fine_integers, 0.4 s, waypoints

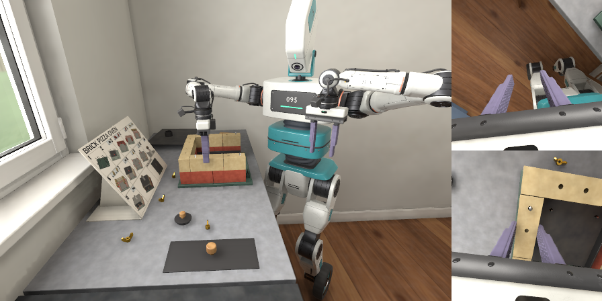R 472 -214 123, -1 0 -100, -77 -64 1, 44. L 273 184 170, -1 0 -100, 0 -100 0, 59. Base. Camera 1139 428 521, -72 -58 -37, -62 79 -3
47241,-21419,12263,28382,-13391,-79,4389,27314,18361,17042,-31371,59,80,5861,0,0,0

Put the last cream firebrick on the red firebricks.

47228,-21403,12283,28491,-13229,59,5889,27331,18312,17036,-31439,68,4,5861,-9,1,1
